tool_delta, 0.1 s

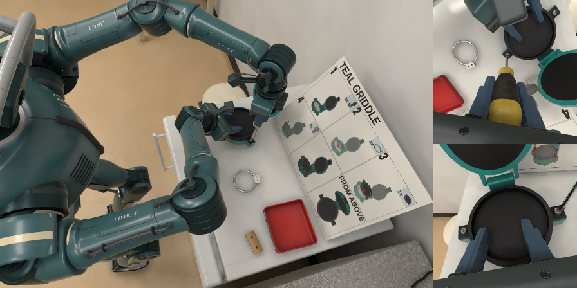R 87 834 478, 62 69 38, 52 0 -85, 46. L 148 694 418, 1 100 -1, 42 0 91, 29. Base. Camera 1743, 4 90 43, 100 -4 0

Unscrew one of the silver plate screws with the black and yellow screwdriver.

R492501507500497500500 L499506507499501439471 B500500500
